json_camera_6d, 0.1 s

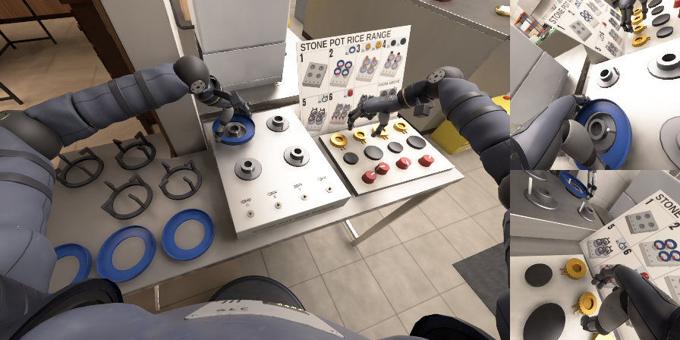R 367 -137 676, 0 58 81, -85 -43 31, 60, tips 15 10 124, 24 85 126, 6 85 125, -10 40 66, -21 39 60. L -64 -130 614, -4 63 77, -60 61 -52, 96, tips 17 24 117, 21 -117 118, 4 -116 121, -13 -110 120, -28 -105 102. Base. Camera 526, 0 -58 -81
{"right": {"position": [0.367, -0.137, 0.676], "rotation": [-0.530, 0.689, -0.494, -0.848, -0.432, 0.307], "gripper": 0.060, "thumb": [0.015, 0.010, 0.124], "index": [0.024, 0.085, 0.126], "middle": [0.006, 0.085, 0.125], "ring": [-0.010, 0.040, 0.066], "little": [-0.021, 0.039, 0.060]}, "left": {"position": [-0.064, -0.130, 0.614], "rotation": [0.799, 0.484, -0.355, -0.600, 0.606, -0.523], "gripper": 0.096, "thumb": [0.017, 0.024, 0.117], "index": [0.021, -0.117, 0.118], "middle": [0.004, -0.116, 0.121], "ring": [-0.013, -0.110, 0.120], "little": [-0.028, -0.105, 0.102]}, "base": [0.000, 0.000, 0.000]}

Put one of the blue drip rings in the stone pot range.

{"right": {"position": [0.366, -0.137, 0.677], "rotation": [-0.530, 0.689, -0.495, -0.848, -0.432, 0.307], "gripper": 0.060, "thumb": [0.015, 0.010, 0.124], "index": [0.024, 0.085, 0.126], "middle": [0.006, 0.084, 0.125], "ring": [-0.010, 0.040, 0.066], "little": [-0.021, 0.038, 0.060]}, "left": {"position": [-0.064, -0.131, 0.614], "rotation": [0.800, 0.484, -0.356, -0.599, 0.605, -0.525], "gripper": 0.096, "thumb": [0.014, 0.009, 0.122], "index": [0.020, -0.102, 0.123], "middle": [0.004, -0.107, 0.123], "ring": [-0.012, -0.106, 0.121], "little": [-0.028, -0.106, 0.101]}, "base": [0.000, 0.000, 0.000]}
